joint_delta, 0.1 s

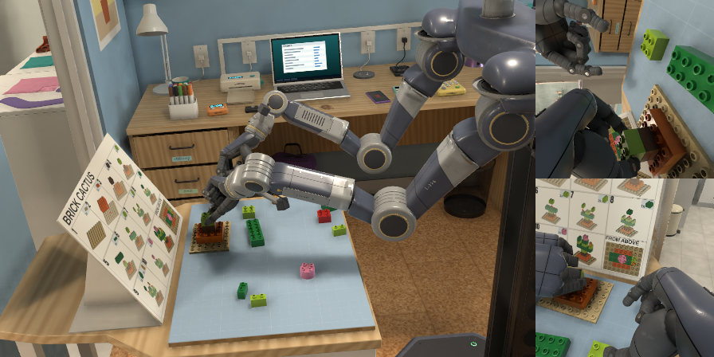R joints 3 37 5 79 30 -79 8, 617 -128 927, 1 57 -82, 100 0 1, 36, tips 15 12 124, 15 82 125, 6 44 74, -10 40 66, -21 39 60. L joints -16 46 7 60 29 -63 -98, 681 -9 903, 68 0 -74, -1 100 0, 15, tips 13 -25 124, 15 -65 125, 7 -45 62, -10 -43 56, -22 -42 51. Torso joints 571. Base. Camera 518 1196 1606, 1 -89 -45, -100 3 -8

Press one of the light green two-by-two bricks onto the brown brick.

R500503500494500501499499t500500500i500500500m500500500r500500500l500500500 L501500501480503508491485t506468488i506532486m500500500r500500500l501500500 B500500500
